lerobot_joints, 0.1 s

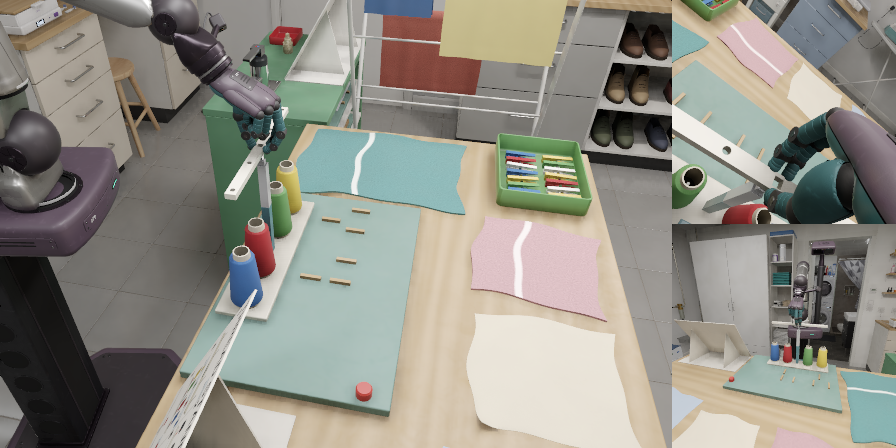R joints -1 -3 -6 112 -6 33 9, 487 -33 1155, 0 0 -100, 98 -18 0, 13, tips 15 32 125, 24 59 125, 6 59 125, -10 42 56, -22 41 51. Torso joints 714. Base. Camera 621 -857 1637, 0 78 -62, 100 1 1
{"j1.pos": -0.8, "j2.pos": -2.9, "j3.pos": -5.7, "j4.pos": 112.4, "j5.pos": -6.2, "j6.pos": 33.4, "j7.pos": 9.2, "grip.pos": 13, "thumb_x.pos": 15.3, "thumb_y.pos": 31.6, "thumb_z.pos": 124.8, "index_x.pos": 24.3, "index_y.pos": 59.5, "index_z.pos": 125.2, "middle_x.pos": 6.1, "middle_y.pos": 59.4, "middle_z.pos": 125.3, "ring_x.pos": -10.5, "ring_y.pos": 42.0, "ring_z.pos": 56.0, "little_x.pos": -22.0, "little_y.pos": 41.4, "little_z.pos": 51.1, "t1.pos": 714.3, "forward.pos": 0.0, "left.pos": 0.0, "turn_left.pos": 0.0}

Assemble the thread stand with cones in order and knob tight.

{"j1.pos": -0.7, "j2.pos": -2.3, "j3.pos": -6.0, "j4.pos": 112.6, "j5.pos": -5.0, "j6.pos": 32.6, "j7.pos": 7.7, "grip.pos": 0, "thumb_x.pos": 17.2, "thumb_y.pos": 50.5, "thumb_z.pos": 118.7, "index_x.pos": 22.7, "index_y.pos": 50.8, "index_z.pos": 122.3, "middle_x.pos": 5.6, "middle_y.pos": 50.6, "middle_z.pos": 121.5, "ring_x.pos": -10.7, "ring_y.pos": 42.2, "ring_z.pos": 55.9, "little_x.pos": -21.2, "little_y.pos": 40.6, "little_z.pos": 51.6, "t1.pos": 714.3, "forward.pos": 0.0, "left.pos": -0.1, "turn_left.pos": 0.0}
